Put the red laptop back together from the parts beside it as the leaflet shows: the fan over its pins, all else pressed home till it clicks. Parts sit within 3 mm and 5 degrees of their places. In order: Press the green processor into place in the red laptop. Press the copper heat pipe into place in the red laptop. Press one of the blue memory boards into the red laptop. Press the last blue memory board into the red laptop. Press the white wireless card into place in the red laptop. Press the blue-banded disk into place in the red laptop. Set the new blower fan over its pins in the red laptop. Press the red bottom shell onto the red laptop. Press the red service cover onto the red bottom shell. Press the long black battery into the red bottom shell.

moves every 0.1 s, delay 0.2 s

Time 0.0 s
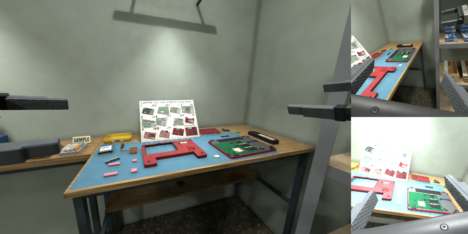C512 R577504324474507596588460527110e617568271 L455512299582507556551536421110e381569242 E484512

hold
R500499500 L500498500
R500495500e500495500 L500495500e500495500
R500489500e500489500 L500490500e500490499
R500484500e499485500 L500485500e500485499
R500481500e500481500 L500480500e500480500
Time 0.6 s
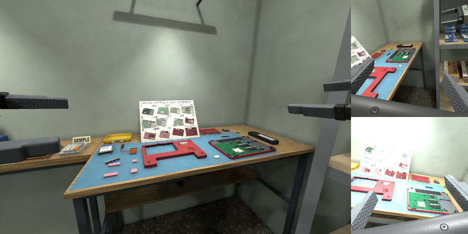C512 R577504324474507596588460527110e617567271 L455512299582507556551536421110e381569242 E484512

R500477500e501476500 L500476500e500477502
R500474500e502473500 L500474500e500475503
R500475500e502474500 L500475500e500476502
R500480500e500480500 L500480500e500480500
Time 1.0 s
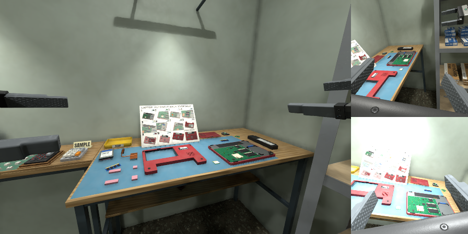C512 R577503324474507596588460527110e618568271 L455511299582507556551536421110e381569242 E484512

R500481500e500481500 L500481500e500481499
R500480500e500480500 L500480500e500480500
R500480500e500480500 L500480500e500480499
R500480500e500480500 L500480500e500480499
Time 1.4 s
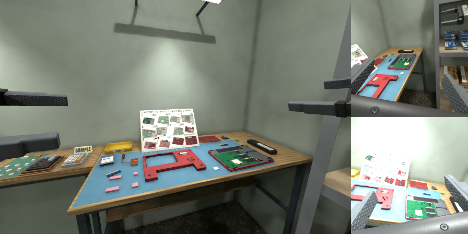C512 R577503324474507596588460527110e618567271 L455510299582507556551536421110e381569243 E484512

R500479500e500479500 L500479500e500479500
R500480500e500480500 L500480500e500480500
R500480500e500480500 L500480500e500480500
R500479500e500480500 L500480500e500480500
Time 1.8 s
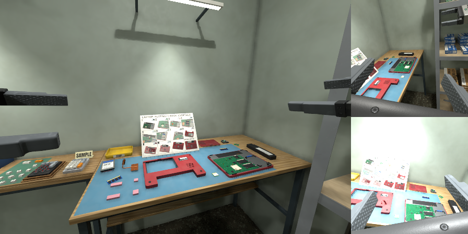C512 R577503324474507596588460527110e618567271 L455510299582507556551536421110e381569243 E484512

R500479500e500479500 L500479500e500479500
R500480500e500480500 L500480500e500480500
R500481500e500481500 L500481500e500481500
R500482500e499482500 L500482500e500482499
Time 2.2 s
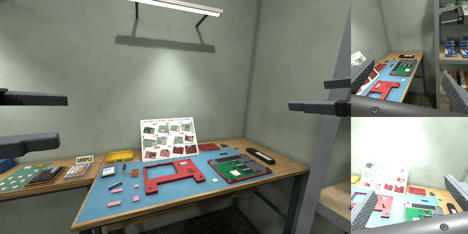C512 R577503324474507596588460527110e618567271 L455510299582507556551536421110e381569243 E484512

R500481500e499481500 L500480500e500480499
R500478500e500478500 L500478500e500478500
R500479500e500479500 L500479500e500479500
R500483500e499483501 L500483500e500482498
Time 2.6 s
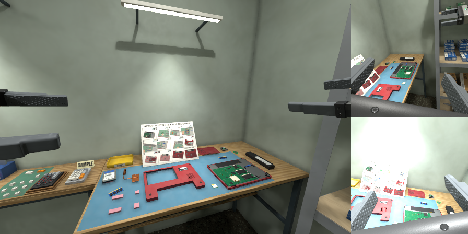C512 R577503324474507596588460527110e618567271 L455511299582507556551536421110e381569243 E484512

R500488500e497489501 L500488500e500486496
R500492500e498493500 L500493500e501492498
R500497500
L500499500
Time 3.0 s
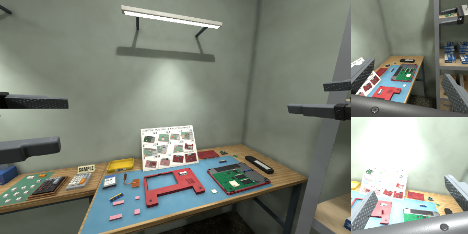C512 R577504324474507596588460527110e617568271 L455512299582507556550536421110e381569242 E484512

hold
hold
hold
R496510505497498501500 L494508498497499501500
R491523510494496502497 L486517495493497502500
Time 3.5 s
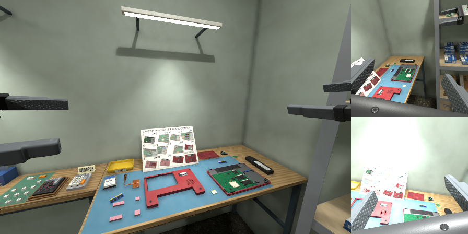C512 R577505324474507596588460527110e617568271 L455512299582507556551536421110e381569242 E484512

R486536516491495502500 L476528492489496503500
R484544520488494502497 L469536490485494504500
R483549521487493502500 L467541489484493505500
R483551520486493501500 L467541488484493505500
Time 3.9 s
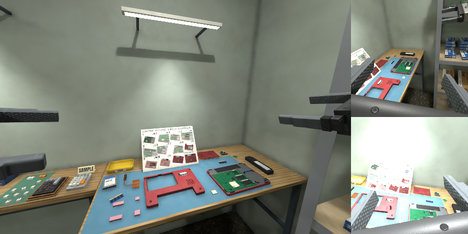C512 R573514328469514594587465534107e615573271 L449519297580515558553529420110e379571234 E484512

R484553517486494501500 L467540489484493505500
R486554514486494501496 L466540489485492505500e503509471
R488555510485494501500 L466541488485491505500e506513475
R489556506485495501497 L466541488485490505500e508513477
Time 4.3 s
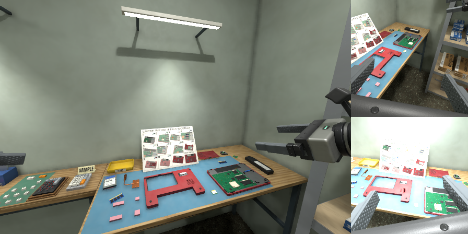C512 R567533336460530587584474547104e611584268 L436535293573532561559516421110e377573216 E484512

R491557501486496501500 L465540489485490505500e508512479
R493558496485496500500 L465540488486489505500
R494558492485496499500 L465540488486489505500
R496557488485496499496 L464540488486488505500
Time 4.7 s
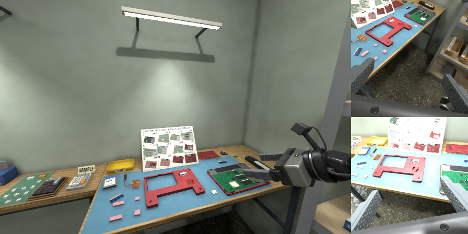C512 R561561340452548573580489559097e606593261 L419554287560552560570502429110e380579205 E484512

R499556483484497500500 L464540488487488506500
R501555480484497499497 L465540488487488506500
R503554476485497498500 L465540488488487505500
R505553473485498498500 L465539487489487506500
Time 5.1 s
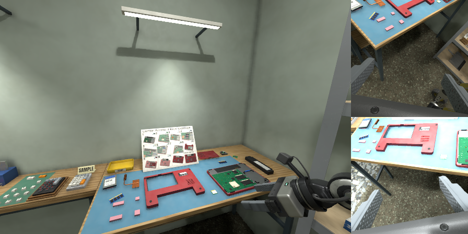C512 R559586334449564557576503565093e603598251 L404572281546568558581494442110e384584197 E484512

R507551471484499498500 L464539486489486506500
R508550470484499498496 L464538487489486506500
R508550469484498497500 L465539487490486506500
R508549468484499497497e497499479 L465538487490486506500
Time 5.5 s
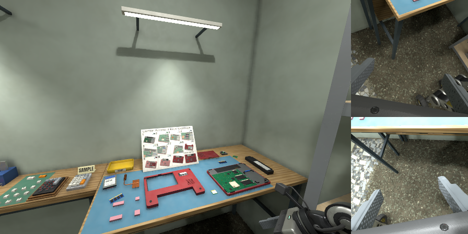C512 R561609323449576539574516565090e601600238 L389589276529580552592493460110e389587190 E484512

R508548467485499497500e496499481 L465538487491486507500
R508548467485499496500e497497483 L467535488492487507500
R507547466484500495500e498497487 L480521492495491504500
R507547466484500495496 L494507497
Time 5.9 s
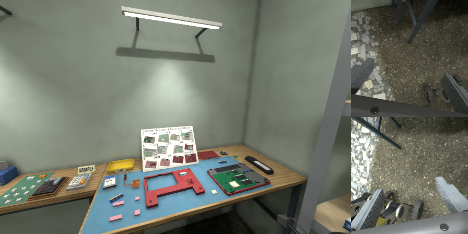C512 R565631309451585519574529561083e600600229 L373606270511589544598497481110e392588186 E484512

R507546465486500495500
R507545465489501494497
R507544465495502493500
R507543466501502492500e485498471
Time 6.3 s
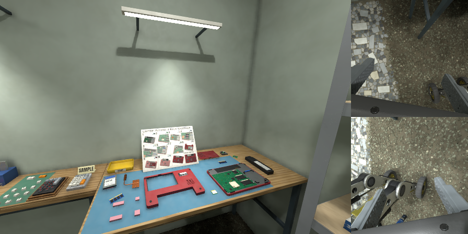C512 R568652294457590499576537554079e599598223 L368612268505591540599500489110e393588184 E484512

R507542467503502492500e482498469
R507542467503502492496
R507542467504503491500
R505541466504503491497
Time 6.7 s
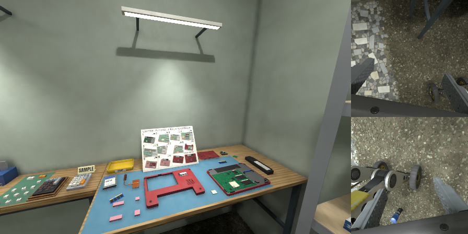C512 R571671279468595498581529551076e593597212 L368612268505591540599500489110e393588184 E484512

R503540465503502493500 L499500500
R501539465503502494500
R500539464503503494500
R499539464504503494496
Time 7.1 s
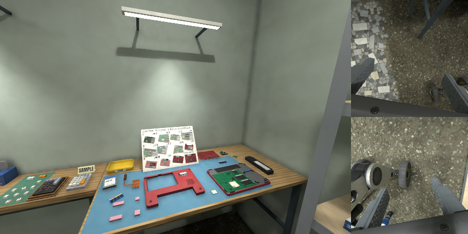C512 R573690264479598503586517549069e585596202 L368611268505591540599500489110e393588184 E484512

R499539464503502494500
R500539465503502493497
R500539465503502493500
R499538464503503494500
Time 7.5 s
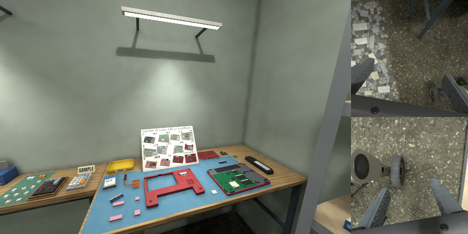C512 R573707248488599509589507546065e576597197 L368611268505591540599500489110e393588184 E484512

R499538464504503494500e480514511
R498536467503502495500e483517517
R499522479502501496500
R501507493500501498503
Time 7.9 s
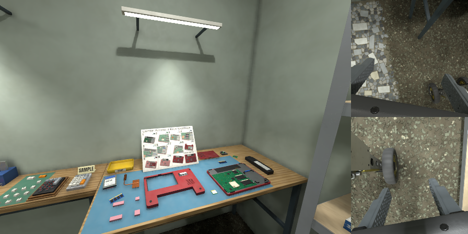C512 R572724233498599514590496543062e568602200 L368611268505591540599500489110e393588184 E484512

hold
R501500500500500500496
hold
hold
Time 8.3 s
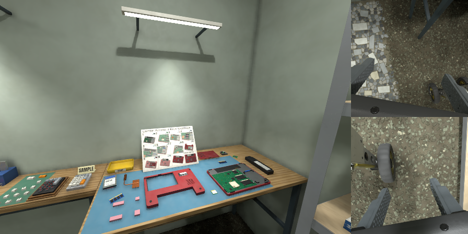C512 R572730227501599515591492541065e565605203 L368612268505591540599500489110e393588184 E484512

hold
E508507
E531525
E564552
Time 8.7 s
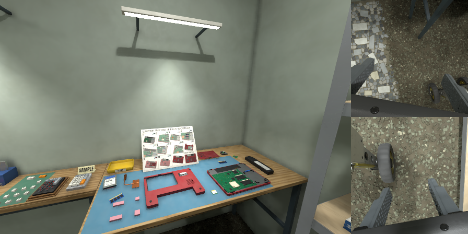C512 R572730227501599516591492541060e566605203 L368611268505591540599500489110e393588185 E484512

E596578
E617594
E621598
E608587
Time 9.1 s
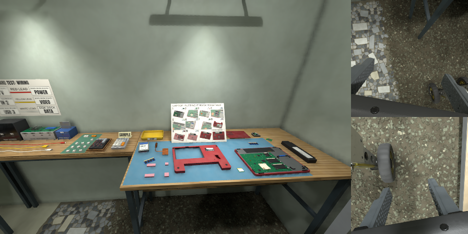C525 R569724207506599515599492514060e556600186 L385606304516591538592500461110e385582217 E501525

E578563
hold
hold
hold
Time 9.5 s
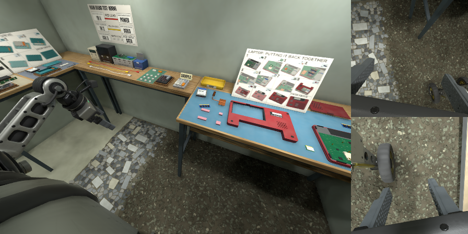C546 R554716181511599511595492470060e533592168 L429598348530591527567500426110e392574269 E526545

hold
hold
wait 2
L506499498500500500474
L511498497500500500460
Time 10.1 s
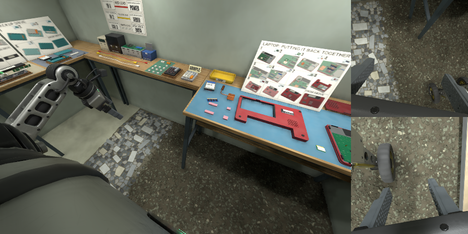C547 R552716180512599510594492467060e531591167 L434597351531591526564500423110e393574274 E528547

L512497497500500500463
L512497497
L507498498
hold
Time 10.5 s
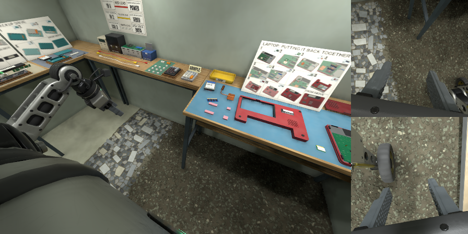C547 R552716180512599510594492467060e531591167 L438597350531591526564500423058e393574274 E528547

L500500500
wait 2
B503500496
B507500489
B513500481
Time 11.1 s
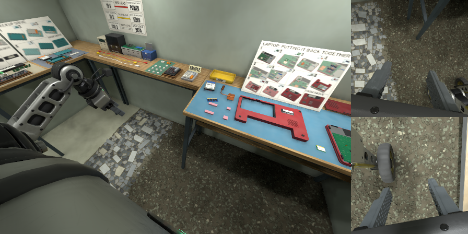C547 R552716180512599510594492467060e531591167 L439596350531591526564500423058e394574275 E528547

B518500474
L501500501 B523499467
B528499460
L502500500 B532498453
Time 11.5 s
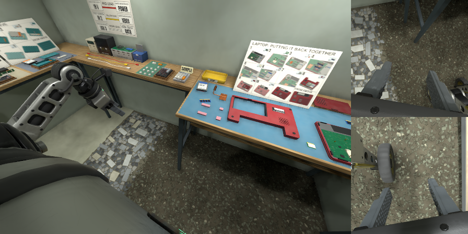C547 R552716180512599511594492467060e531591167 L439596350531591526564500423058e394574275 E528547

B536498446
B540498441
B544498436
B547497431
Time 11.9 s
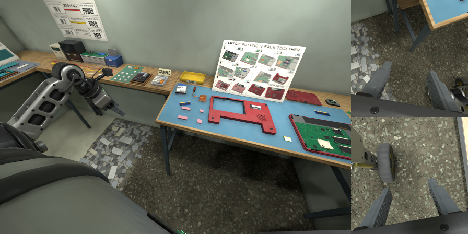C547 R552716180512599511594492467060e531591166 L440596350531591526564500423058e392574271 E528547

L501500501 B550497427
B552496424
B554496421
R500500499 B555496419
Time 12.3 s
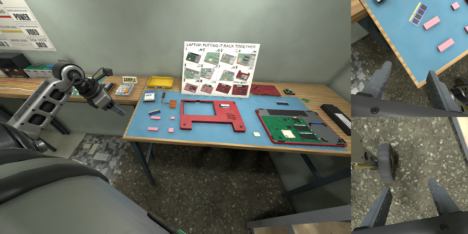C547 R552716180512599510594492467060e531591166 L440596350531591526564500423058e391574270 E528547

B556496418
B556495418
B556495418
B555496418
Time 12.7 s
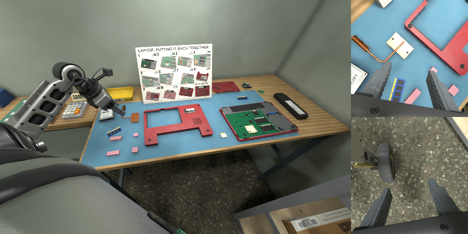C547 R552716179512599510594492467060e532591165 L440596350531591526564500423058e391573269 E528547

B554496420
B553496422
B551497425
B548497429
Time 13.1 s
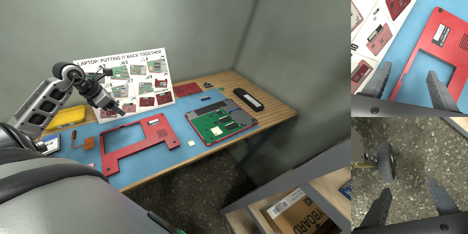C548 R552716179512599510594492467060e532591165 L440596350531591526564500423058e391573270 E528547

B545497434
B542498439
B538498444
L499500499 B534498450
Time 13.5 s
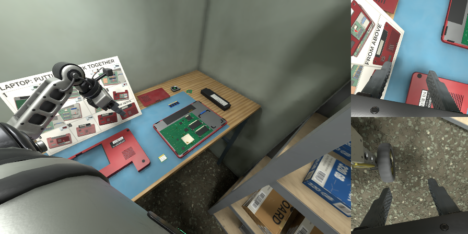C547 R552716179512599510594492467060e531591166 L440596350531591526564500423058e391573271 E528547

B530499456
R500500501 B525500463
L499500500 B520500470
B515500478
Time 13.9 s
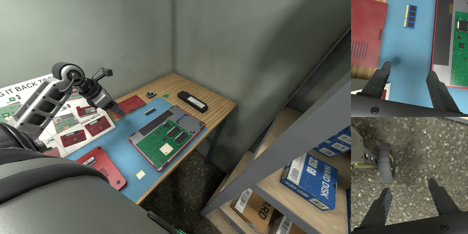C547 R552716179512599510594492467060e531591166 L439596350531591526564500423058e392574272 E528547

B510500486
L499500499 B505500493
B501500493
B500500483
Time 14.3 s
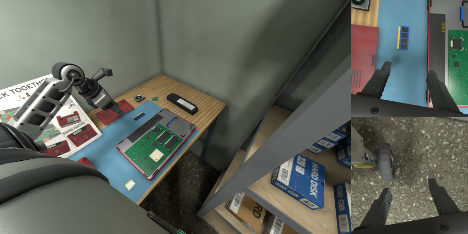C548 R552716180512599510594492467060e531591167 L439596350531591526564500423058e393574274 E528547

B500500468
L501500501 B500500453
B500500442
R500500499 B500500434
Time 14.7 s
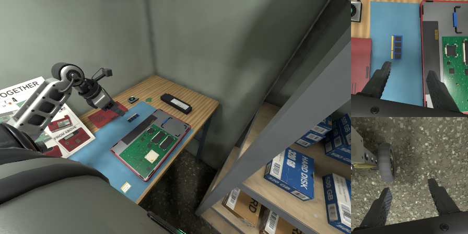C547 R552716180512599510594492467060e531591167 L439596349531591526564500423058e394574275 E528547

L501500500 B500500430
B500500430
B500500433
B500500439
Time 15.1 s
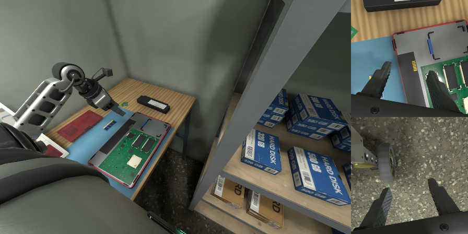C547 R552716180512599510594492467060e533591168 L440596350531591526564500423058e392574272 E528547

B500500449
B500500462
L499500500 B500500476
hold
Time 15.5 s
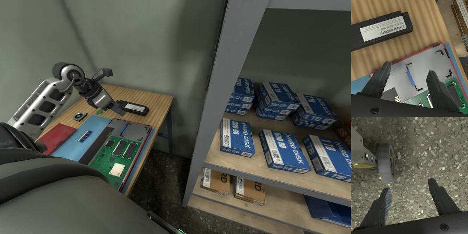C547 R552716180512599510594492467060e532591167 L440596350531591526564500423058e393574274 E528547

R500500501 L498500499
hold
hold
hold
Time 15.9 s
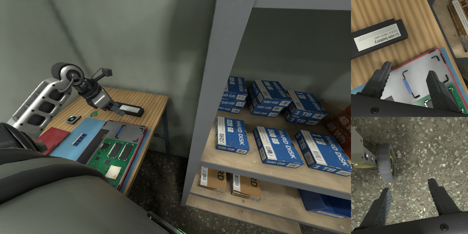C547 R552716180512599510594492467060e531591167 L439596349531591526564500423058e394574275 E528547

L492502504500501500500
L481505508499503501500
L469508514499505502500
L460510518499506502500
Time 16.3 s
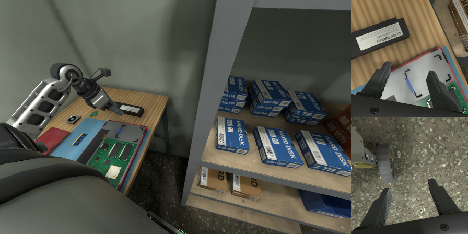C547 R552716180512599510594492467060e531591167 L437597351532591525563500422058e393574275 E528547

L457511519499507502500
L456511520499507503500
L456511520499507503500
L456512520499507502500
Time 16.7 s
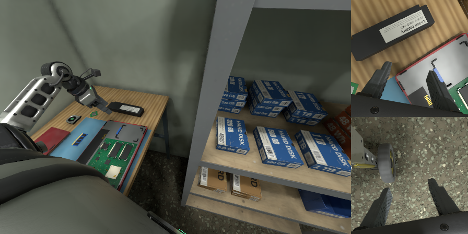C547 R552716180512599510594492467060e531591167 L420601358531593520555500416058e391569277 E528547

L456512520499507502500
L457513520499506502500e503484525
L462518517500505502500e507489525
L469523514500504502500e510493523
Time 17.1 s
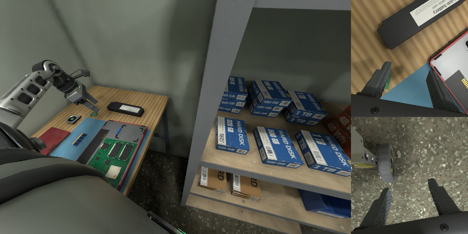C547 R552716180512599510594492467060e531591167 L400606367531594515546499411058e390562286 E528547

L482516508
L494506503
hold
hold
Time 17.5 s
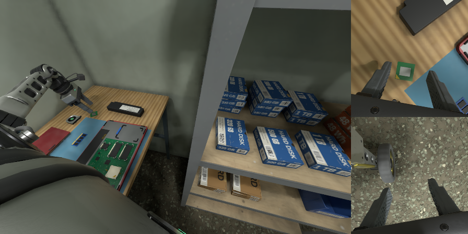C548 R552716180512599510594492467060e531591167 L389614372530594513542500409058e393558295 E528547

hold
hold
L500514502500498500489
L499528503500496500500
L499527502500496500500
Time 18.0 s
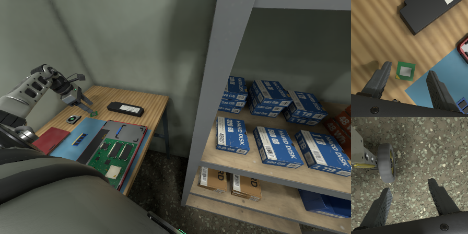C547 R552716180512599510594492467060e531591167 L389614372530595514542500409058e393558295 E528547

L500518501
L500508500
L500503500
L500502500
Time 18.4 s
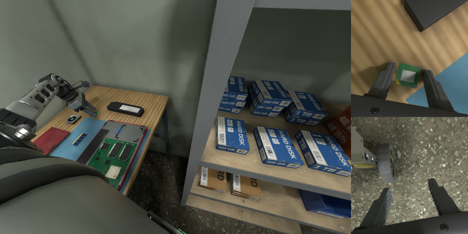C547 R552716180512599510594492467060e531591167 L389624373529595515546500411047e397562297 E528547

hold
L500502500500500500477
hold
hold
hold
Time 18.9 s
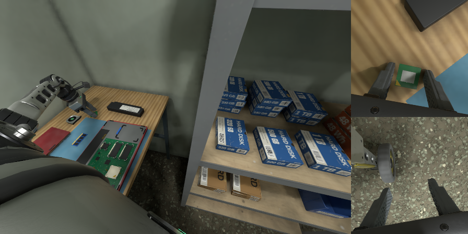C547 R552716180512599510594492467060e531591167 L389624373529594515546500411039e397562297 E528547

hold
hold
L500495500
L500487500
L501475500
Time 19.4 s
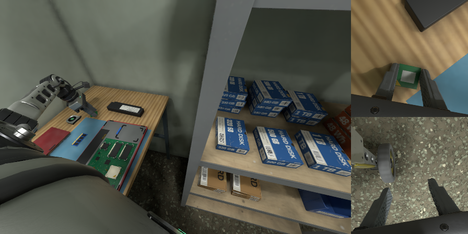C547 R552716180512599510594492467060e531591167 L389624373529594515546500411035e397562297 E528547

L503469498
L514472492500498500500e488497483
L527479484499495500500e489507474
L536488477499493500500e492514469
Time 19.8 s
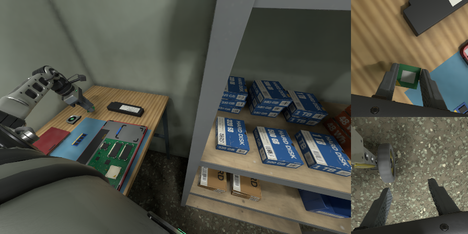C547 R552716180512599510594492467060e531591167 L390613372529595515546500411035e393558295 E528547

L541495475500491500500e496518469
L544499474500490500500e500520472
L545499474499490499500
L545498474499490499500
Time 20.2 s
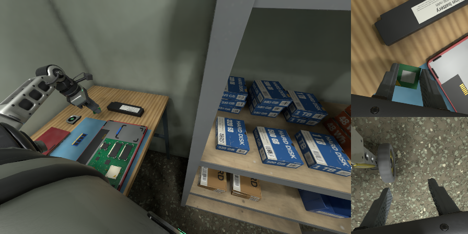C547 R552716180512599510594492467060e531591167 L406609362526595518556501417035e390564282 E528547

L545499474500491500500
L545499473500491500500
L544499474500490499500
L544499474500490499500e508513492
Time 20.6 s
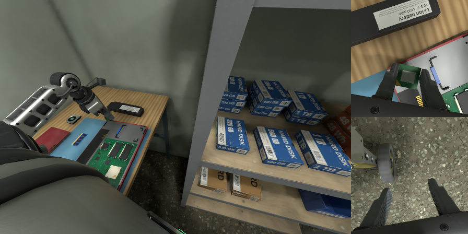C547 R552716180512599510594492467060e531591167 L426608351522595522568501427035e390570273 E528547

L545499474500491499500
L545499474500491499500
L541499476500491499500
L525499485500494499500
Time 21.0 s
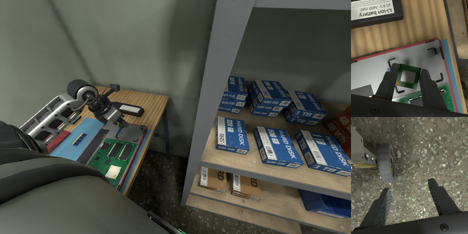C547 R552716180512599510594492467060e531591167 L445607339520595526578501437035e393575269 E528547

L509499495
hold
hold
hold
